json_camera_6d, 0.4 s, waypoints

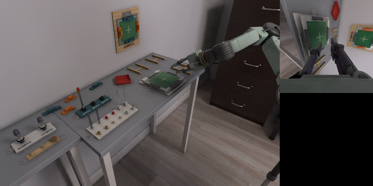R 195 -129 928, -59 17 79, -45 -88 -15, 28. Base. Camera 567, -3 -82 -58
{"arm": {"position": [0.195, -0.129, 0.928], "rotation": [-0.666, 0.447, -0.596, -0.452, -0.879, -0.154], "gripper": 0.028}, "base": [0.000, 0.000, 0.000]}

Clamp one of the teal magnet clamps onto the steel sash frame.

{"arm": {"position": [0.194, -0.129, 0.929], "rotation": [-0.665, 0.447, -0.598, -0.455, -0.878, -0.151], "gripper": 0.028}, "base": [0.031, 0.037, 0.002]}
